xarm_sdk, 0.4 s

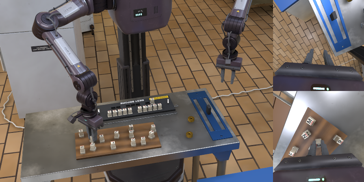R 453 -389 37, 1 0 -100, -88 -47 0, 15. L 405 295 120, 0 0 -100, -68 -73 0, 34. Base. Camera 1735 -615 1118, -79 27 -55, 35 94 -4
right.set_servo_cartesian([453.2, -388.7, 36.8, -179.8, -0.2, -62.2])
right.set_gripper_position(118)
left.set_servo_cartesian([405.1, 295.2, 119.7, 179.9, 0.0, -43.0])
left.set_gripper_position(262)
base.move(0.0, 0.0, 0.0)

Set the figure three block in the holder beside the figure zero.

right.set_servo_cartesian([453.4, -389.2, 48.8, -179.8, -0.2, -62.2])
right.set_gripper_position(0)
left.set_servo_cartesian([405.0, 295.0, 119.7, 179.9, 0.0, -43.0])
base.move(0.0, 0.1, 0.0)
